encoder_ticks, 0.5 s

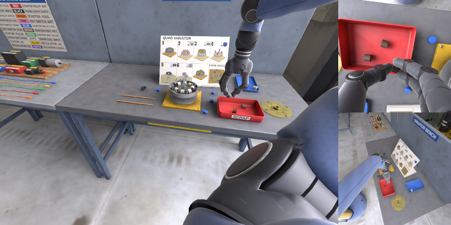R joints 23 131 -36 122 -63 27 70, 376 -719 90, 1 0 -100, 78 62 1, 4, tips 0 -16 176, 15 5 176, -15 16 178. Torso joints 536. Base. Head -43 39. Camera 114 -67 483, 57 -53 -63, -68 -73 0
2314,3535,1636,3440,1333,2351,2843,4,0,-16,176,15,5,176,-15,16,178,536,0,0,2048,1560,2490

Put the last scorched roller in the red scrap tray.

2326,3541,1601,3443,1345,2341,2774,0,0,-6,172,15,4,176,-15,2,173,536,0,0,2048,1561,2490
